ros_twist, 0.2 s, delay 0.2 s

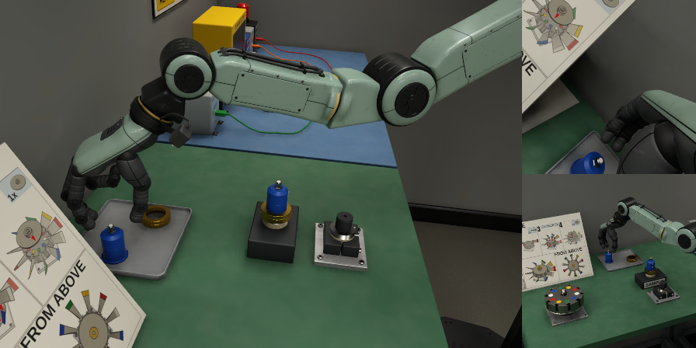R 763 447 88, 0 0 -100, 89 46 0, 50, tips 19 22 148, 30 91 150, 8 90 150, -13 48 80. Camera 385 929 517, 24 -83 -51, -95 -31 6

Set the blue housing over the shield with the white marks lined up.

twist: {linear: {x: 0.000, y: 0.000, z: -0.060}, angular: {x: 0.00, y: 0.00, z: 0.00}}
gripper: {position: 0.050}
thumb: {thumb_x: 0.000, thumb_y: 0.000, thumb_z: 0.000}
index: {index_x: 0.000, index_y: 0.000, index_z: 0.000}
middle: {middle_x: 0.000, middle_y: 0.000, middle_z: 0.000}
ring: {ring_x: 0.000, ring_y: 0.000, ring_z: 0.000}
